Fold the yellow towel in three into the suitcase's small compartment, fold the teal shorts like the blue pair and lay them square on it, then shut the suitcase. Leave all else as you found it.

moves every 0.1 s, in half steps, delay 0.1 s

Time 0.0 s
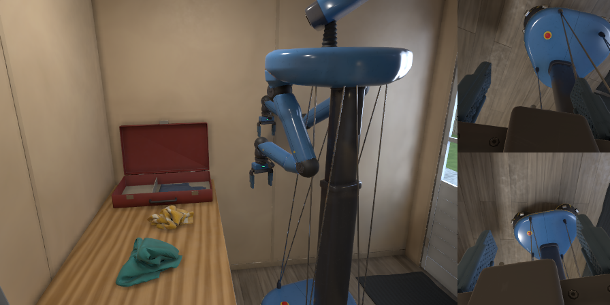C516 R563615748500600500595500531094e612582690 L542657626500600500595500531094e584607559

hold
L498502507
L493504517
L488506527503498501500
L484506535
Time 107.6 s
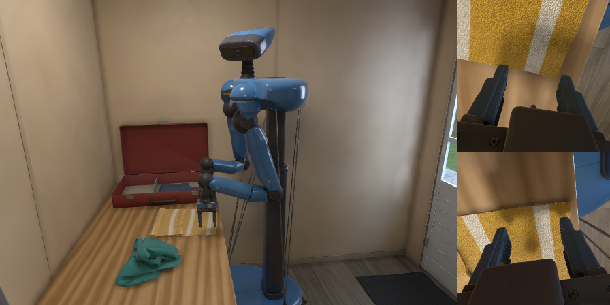C516 R469688643500600500600500506058e519648702 L472688579500600500600500505058e550645580

hold
hold
R504512501502502499500 L502510499501500502500
R509524501502504499500 L501522497501502502500
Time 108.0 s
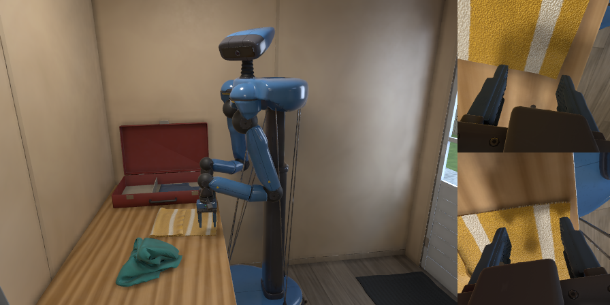C516 R468688643500600500600500506058e519648702 L472688579500600500600500505058e551645580

R511530503500504500500 L501530496500504500500
R511532503500504500500 L501532496500504500500
R511532503500504500500 L501530496500504500500
R509526503 L501526497
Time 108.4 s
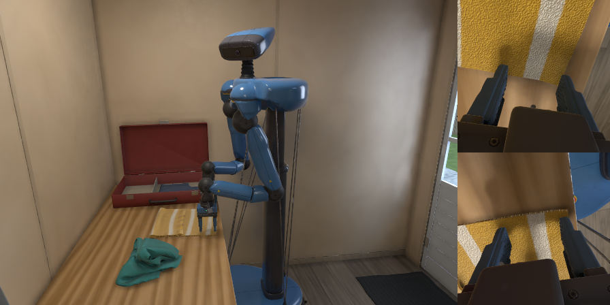C516 R471695643500600500600500502058e521648705 L472695578500600500600500503058e552644580

R505514503500502500500 L501514497
hold
hold
hold
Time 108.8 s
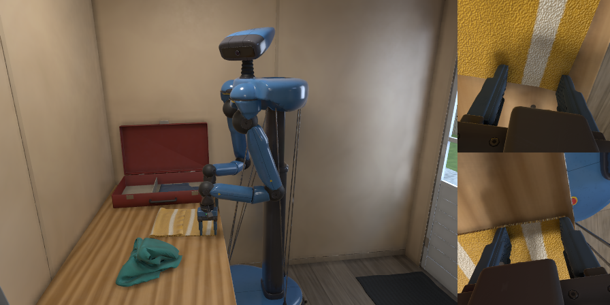C516 R472698644500600500600500501058e521647706 L472698577500600500600500502058e552644581

L500500500
R500500500 L500504500
R500502500 L500506500
L500506500
L500506500
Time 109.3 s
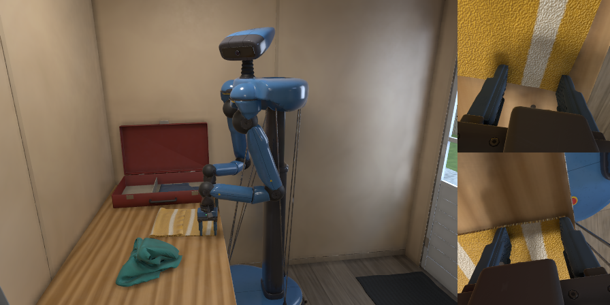C516 R472698644500600500600500501058e521647706 L472698577500600500600500502058e552644581

hold
L500506500
R500502500
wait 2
R500500500500500500490 L500506500500502500490
R500500500500500500490 L500506500500502500490
R500502500500500500490 L500504500500500500490
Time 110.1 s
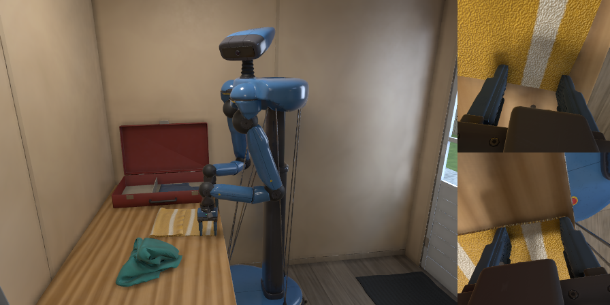C516 R472698644500600500600500501058e521647706 L472698577499600500600501501058e552644581

hold
R500500500500500500490 L500506500
R500500500500500500490
R500502500502500499490
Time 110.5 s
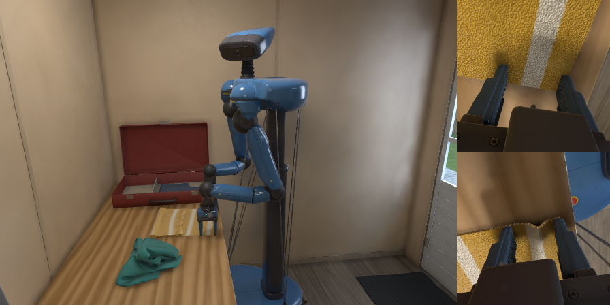C516 R472698644500600500600500501040e521647706 L472698577499600500600501502058e552644581

R500502500502500499490
R500500500499500498490
R500500500499500498490 L502506499500500500490
R500502500500500500490 L502506499500500500490
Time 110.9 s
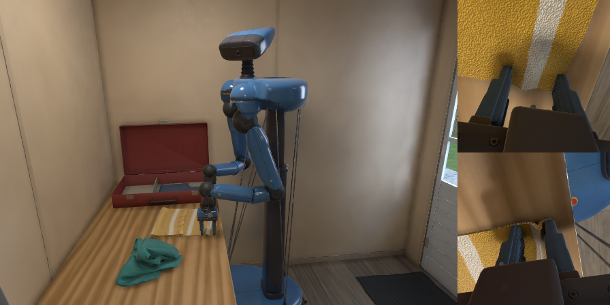C516 R472698644500600500600500501020e521647706 L472698577499600500600501502048e553644581

R499502498500500500490 L502504499499500498490
R500502500500500500491
R498500501500500500495 L500506500502500499490
L500506500502500499490
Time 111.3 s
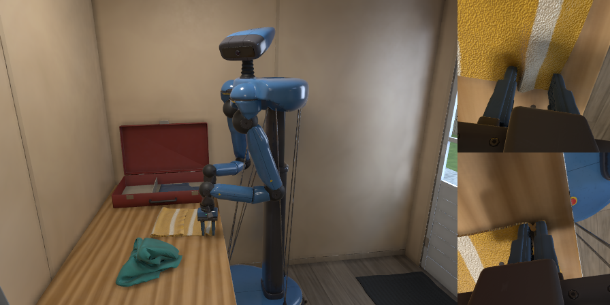C516 R472698644500600500600500501005e521647706 L472698577499600500600501502032e552644581

R497502499 L500506500500500500490
L502506499499500498490
L502506499499500498490
R500502500500500500490 L502508499500500500490
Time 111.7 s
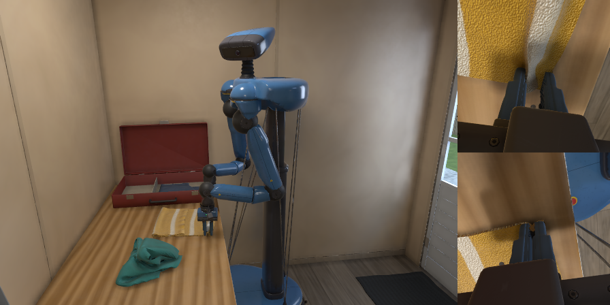C516 R472698644500600500600500501005e521647706 L472698578499600501600501502014e552644581

L502508499500500500494
L502508499499500498494
hold
L501506497
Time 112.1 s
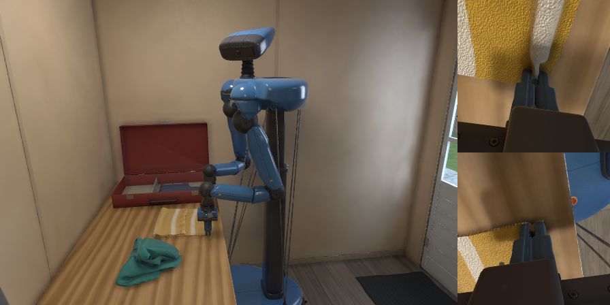C516 R472698644500600500600500501004e521647706 L472698578499600501600501501006e552644581

hold
L502506499500500500490
hold
R500504500
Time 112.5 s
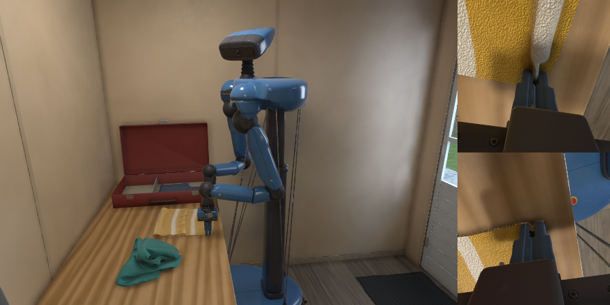C516 R472698644500600500600500501004e521647706 L472698578499600501600501501004e552644581

hold
R500502500
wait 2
R497496499501500502500 L499502498
R497490499 L497496499498498501500
R496484499499500504500 L496486499497498503500
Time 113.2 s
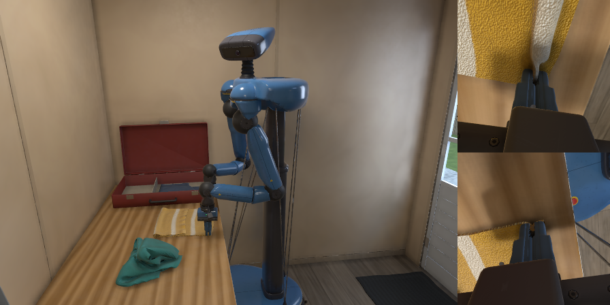C516 R472697644499600501600501501004e521647706 L472698578499600501600501502004e552644581

R492478501500500506500 L496478499497500505500
R490472501500498506500 L494474500500500506500
R487468500499498509500 L489470499498498507500
R485468499499498509500 L487468500499498509500
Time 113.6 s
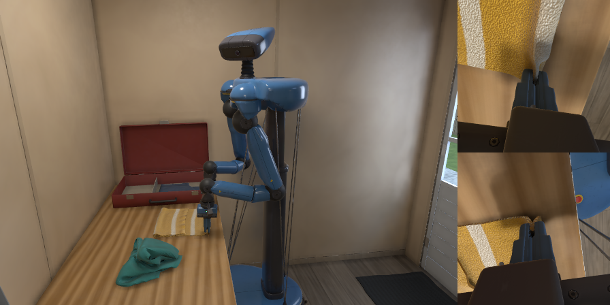C516 R469691644494600500600506502004e521647706 L470692577494600499600506502004e553644580

R483468499499500511500 L483466499497498511500
R479468499498500513500 L481468500497498511500
R475468500499500515500 L477470499498500513500
R470470499499500517500 L475472500499500515500
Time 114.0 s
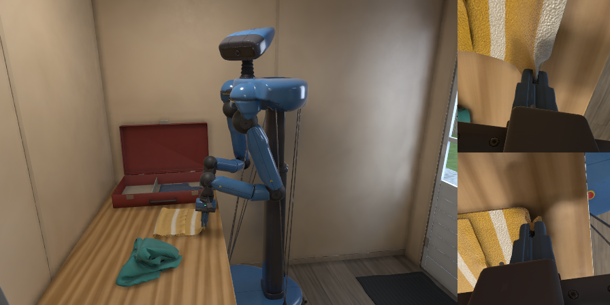C516 R465684643485599498599515502004e520647706 L466685577486599498599514503004e553644580

R468472500499500517500 L473472501497500518500
R468476498497500518500 L470476499497500518500
R466480499497500516500 L468480498499500515500
R464486499499500511500 L466486499499500511500
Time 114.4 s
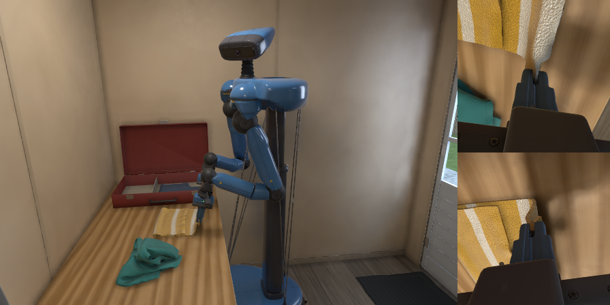C516 R458679643473596497596527502004e520648705 L460680577474596496596526502004e552644579

R462490500 L464490499500500506500
R460492500501500502500 L462492500
R458494499 L460492500
R458496499 L458494501
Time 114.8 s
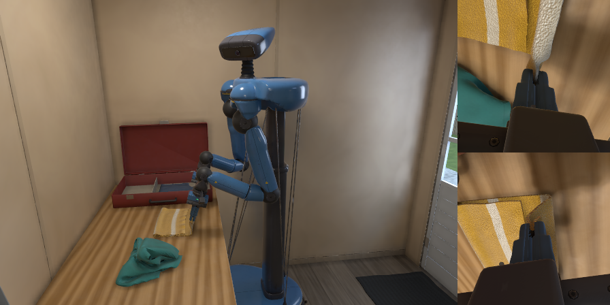C516 R449677643471596497596529502004e518649699 L451678577472596496596529502004e544647579

R458496499 L458496499
R460498500499500498500 L460498499499500498500
R462502500501500496500 L464502499500500494500
R461504498501500491500 L464508499501500489500
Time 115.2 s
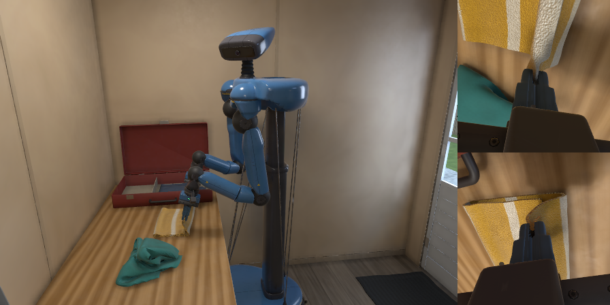C516 R440677643473596497596527502004e512650692 L442677577474597496597526502004e532650579

R462508500503500489500 L464510499503500489500
R462512500503500489500 L464512499503500489500
R464516499500500487500 L464516499500500487500
R466518499500500487500 L466518499500500487500
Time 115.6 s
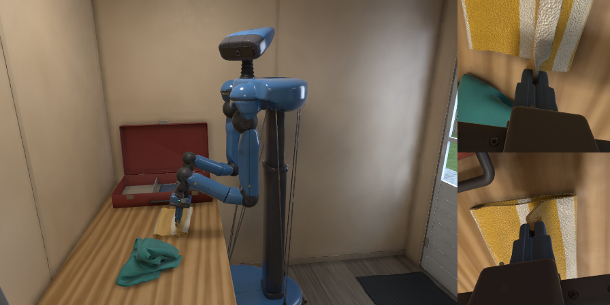C516 R431679643482598498598518502004e504651685 L434681577483599497599517503004e519651579

R468518500502500487500 L468518500502500487500
R468518500502500487500 L470518499502500487500
R470518499502500487500 L470518499502500487500
R471522501502500487500 L472522499502500487500
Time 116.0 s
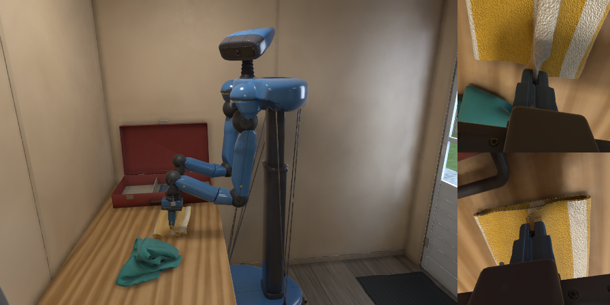C516 R424684643492600500600508502004e495650680 L427685577493600499600507503004e507650579

R473524501502500487500 L474524498502500487500
R475524500502500487500 L477524499500500487500
R479522499501500489500 L479522501501500489500
R483518499501500491500 L484518501501500491500
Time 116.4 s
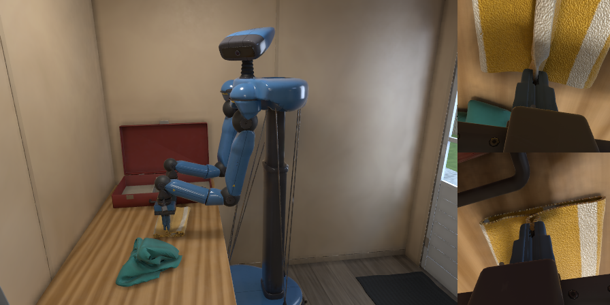C516 R418689643502600501600498502004e487648677 L421690577503600500600497503004e498649579

R487516500501500491500 L487514500502500493500
R490512501500500494500 L491512499500500494500
R494510500501500496500 L492510501501500496500
hold
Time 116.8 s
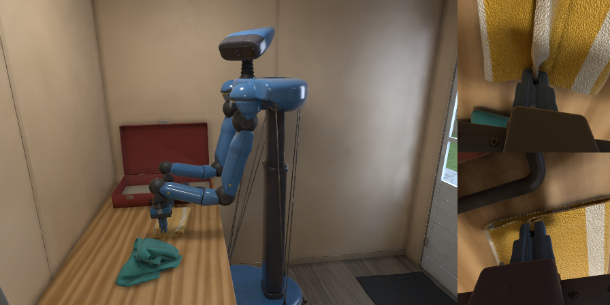C516 R416692643507600501600493502004e483647675 L419693577508600500600492503004e493647579

L500500500499500498500
hold
R501500502499500498500 L500500500
hold
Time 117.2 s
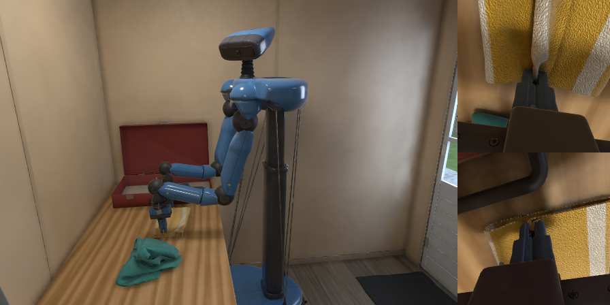C516 R416693643508600501600492502004e482647675 L419693577508600500600492503004e493647579

hold
R500500500500500500530 L500500500500500500529
hold
hold
hold
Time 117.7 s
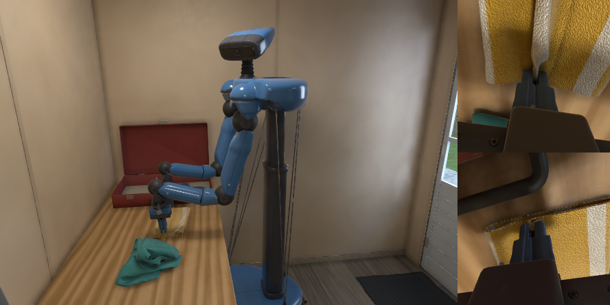C516 R416693643508600501600492502009e482647675 L419693577508600500600492503018e493647579

hold
hold
hold
hold
R491498499499500503500 L492498501501500502500
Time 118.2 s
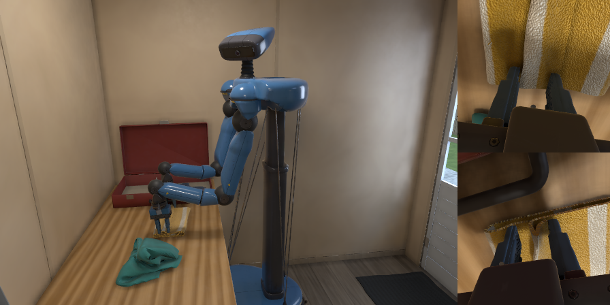C516 R416693643508600501600492502034e482647675 L419693577508600500600492503033e493647579

R480498498499500504500 L481496500499500504500
R472496499500500506500 L472492499501500508500
R464496499499500509500 L464492499501500510500
R460496499499500509500 L460494500499500509500
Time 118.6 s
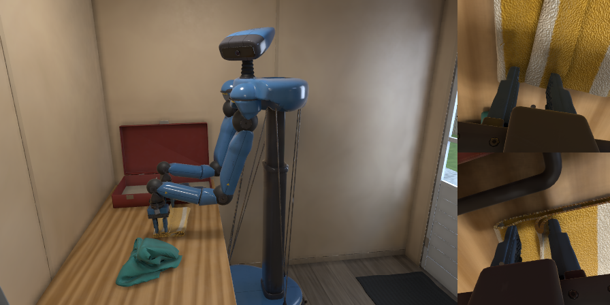C516 R411692642504600501600496502034e480646675 L414692576504600501600496503033e490646578

R460496499500500506500 L460494500498500507500
R460496499 L460496499
R460498499 L457498497
R460498499 L461498498
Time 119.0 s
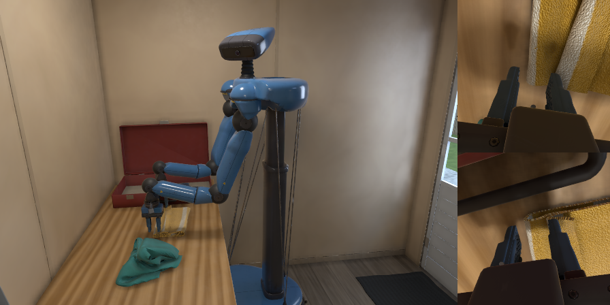C516 R401691642500600500600500502034e473644673 L405691576500600500600500503033e483644578

R461496498 L464496499
R467492496 L466492499
R471486495 L468488500
R473478494 L473478501
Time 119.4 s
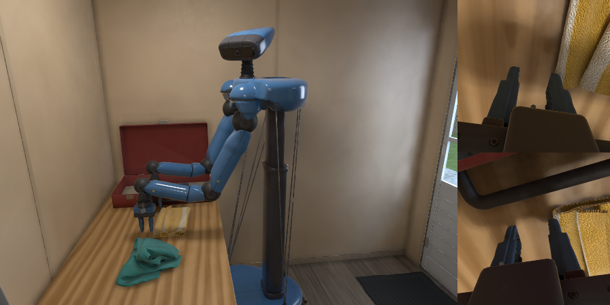C516 R393690641500600500600500502034e466640670 L397690576500600500600500503033e475640578

R477472493 L475472500
R484474495 L481474500
R489480497 L489480499
R495490497 L494488500
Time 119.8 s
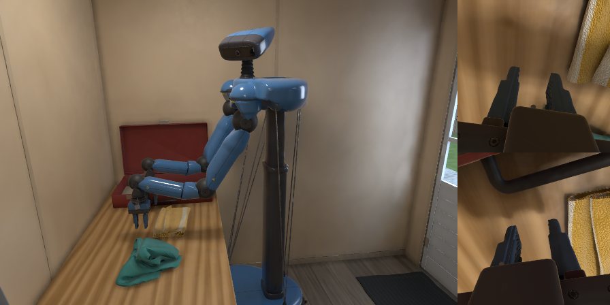C516 R389685640500600500600500502034e462638669 L392685576500600500600500503033e471637578

R499496498
hold
hold
R506498500499500503538 L508498504501500502539
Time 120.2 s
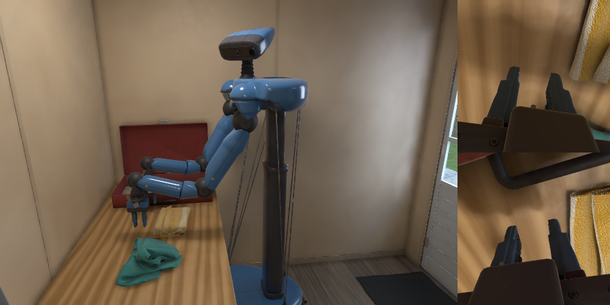C516 R388684640500600500600500502034e461637669 L391684576500600500600500503033e470637578

R515494499 L515496506
R525492498499500504500 L523494507499500504500
R531490498500500506500 L530494509500500506500
R537490496500500506500 L537496511500500506500
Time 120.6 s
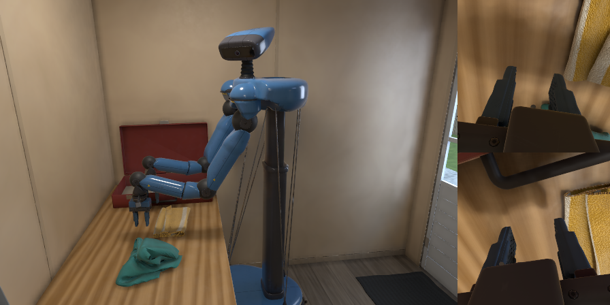C516 R392683640497600500600503502061e467641670 L395683577497600500600503503055e476641579

R539492496498500507500 L540496512500500506500
R539494496498500507500 L542496512498500507500
R539496496500500506500 L542498512498500507500
R539498496500500506500 L540500512500500506500
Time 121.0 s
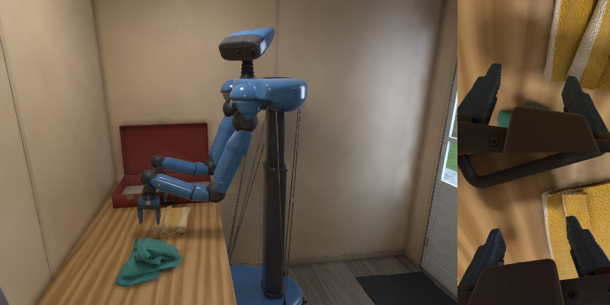C516 R400681639492600499600508502072e476645672 L404683580492600499600508503072e487645580

R541502495498500507500 L540500512500500506500
R544506492499500504500 L544502513
R546508493 L549506514
R544514494 L549512514
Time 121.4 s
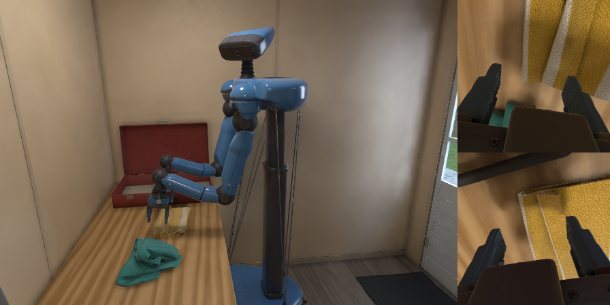C516 R410682637487599498599513502072e485648675 L413683583488599499599512503072e498649580

R538520494 L544516513
R523526494 L532520508
R512528498 L518524505
R504530501 L509528503
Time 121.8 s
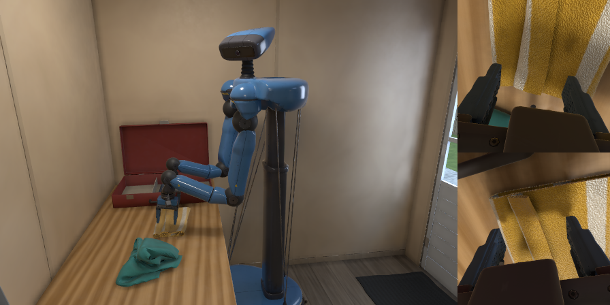C516 R417687636488599498599512502072e490649677 L422687585488599499599512503072e506650580

R502534499 L505532503
R502528499 L500528500
R502518499 L500520500
R500508500
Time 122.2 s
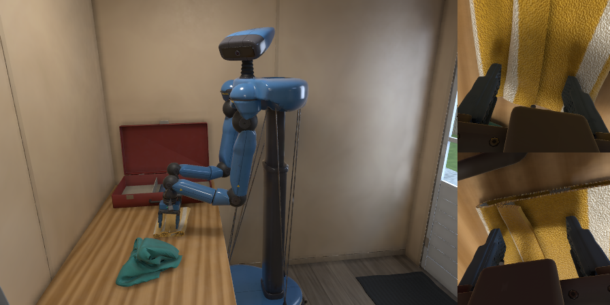C516 R417693636488599498599512502072e492649678 L422693585488599499599512503072e508650580

hold
hold
L500500500
R498500501
R492500501 L493502498
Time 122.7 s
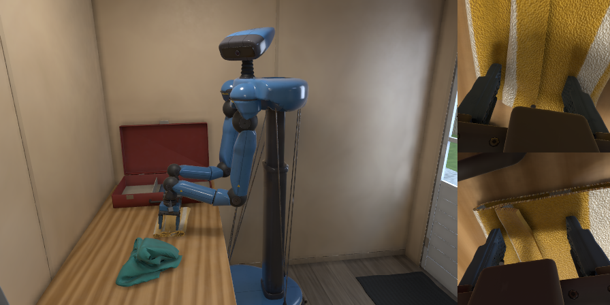C516 R417694636488599498599512502072e492649678 L423694585488599499599512503072e508650580

R485500499 L484502497
R479500499 L479502499
R477500499 L477502499
R477500499 L477500499
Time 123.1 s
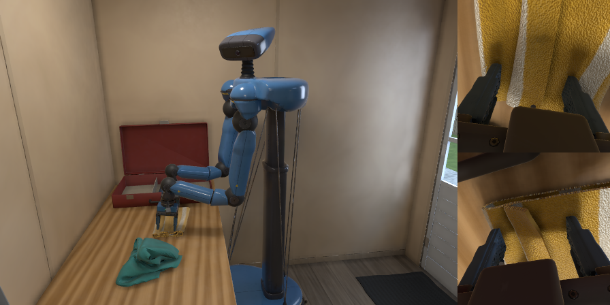C516 R413694636488599498599512502072e488649676 L418695585489599499599512502072e504650580

R477500499 L477498499
R479500499 L479500499
R477498499 L477500499
R477500501 L477498499
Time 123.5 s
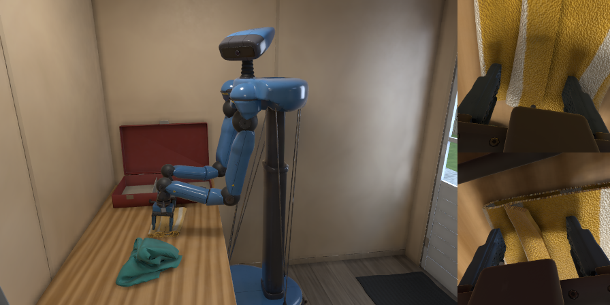C516 R408694636488599498599512502072e484647675 L413695585489599499599511502072e499649580

R477500499 L477498499
R479500499 L479500499
R483498499 L481500500
R490498501
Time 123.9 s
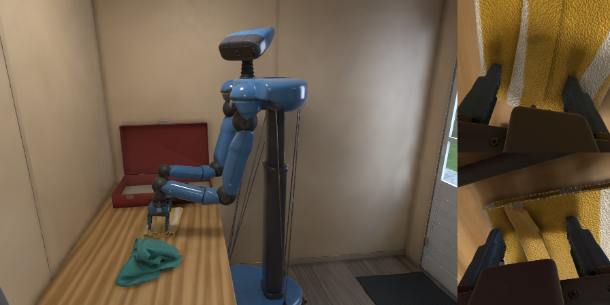C516 R403694636488599498599512502072e481646673 L408694585489599499599511503072e494648581

hold
hold
R502500499
hold
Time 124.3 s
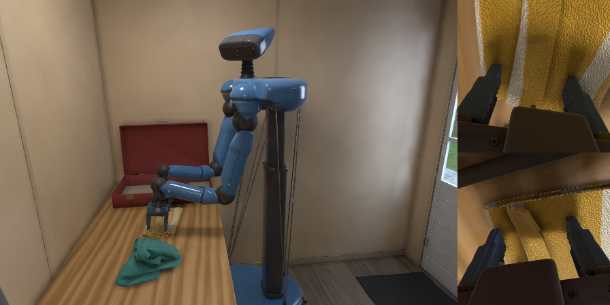C516 R403694636488599498599512502072e480646673 L408694585488599499599512503072e494648581

hold
R498494501502498499500 L498494501498500501500
R499488503 L496490501
R497490503 L494492502
R493496504 L494496500
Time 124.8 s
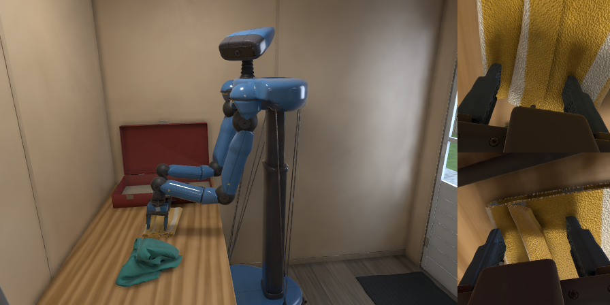C516 R402693636488599499599512503072e480646673 L408693585488599498599512502072e493647581

R489498504 L489498499
R486500502 L485500501
R484500501 L484500501
R480500502 L483500499
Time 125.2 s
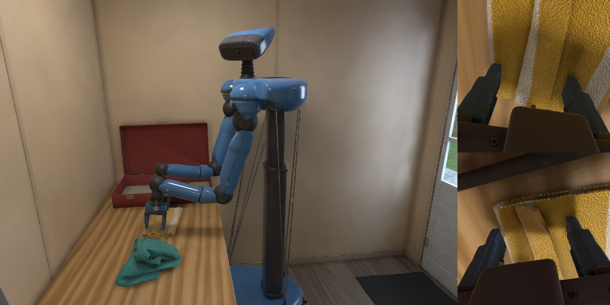C516 R400693637488599499599512503072e477645672 L405693585488599498599512502072e491647581

R475498502 L479498499
R473498501 L475498500
R470500499 L472500499
R471500501 L472500499
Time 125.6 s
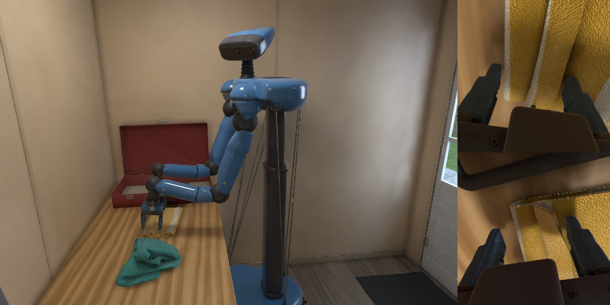C516 R394693637488599499599512503072e472643671 L400693585488599498599512502072e485645581

R482498502 L483500499
hold
hold
L502498499
